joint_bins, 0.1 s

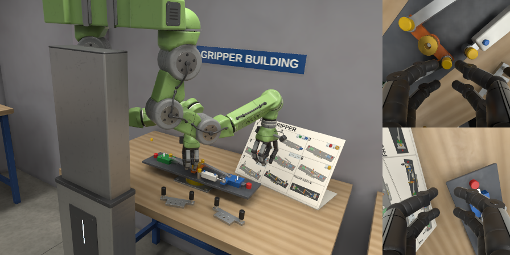R joints 30 -17 68 61 122 146 -68, 428 -399 1009, 0 1 -100, -94 34 0, 23, tips 19 -19 147, 18 19 147, -18 19 147, -18 -19 146. L joints -54 -24 68 57 135 127 -126, 307 -113 948, 0 0 -100, -70 -71 0, 23, tips 18 20 147, 18 -19 146, -18 -17 147, -18 18 147. Torso joints 836. Base. Camera -730 -773 1534, 80 51 -32, 55 -83 4

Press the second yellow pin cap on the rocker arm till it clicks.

128 128 128 128 128 128 128 47 128 128 128 128 128 128 128 128 128 128 128 128 128 128 130 128 127 130 127 45 128 128 128 128 128 128 128 128 128 128 128 128 128 128 128 128
